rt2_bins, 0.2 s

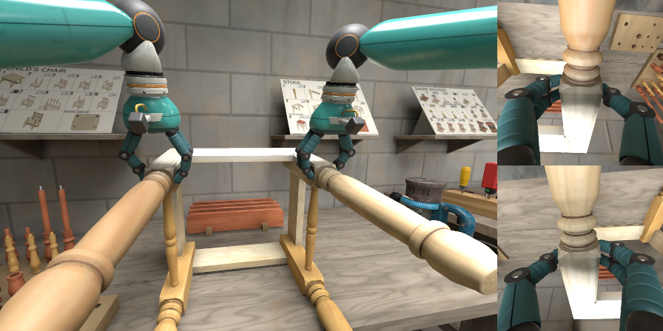R 553 -288 1015, 27 -3 -96, 11 99 0, 46, tips 0 -32 145, 12 31 146, -12 31 146. L 587 52 1016, 28 -2 -96, 9 100 0, 45, tips 0 32 145, 12 -30 146, -12 -30 146. Base. Head -15 8. Camera 198 -24 1086, 96 -25 -15, -25 -97 0

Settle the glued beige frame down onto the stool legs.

0 128 129 128 128 128 128 193 128 128 128 128 128 128 128 128 128 128 129 128 127 131 128 193 128 128 128 128 128 128 128 128 128 128 128 128 128 128
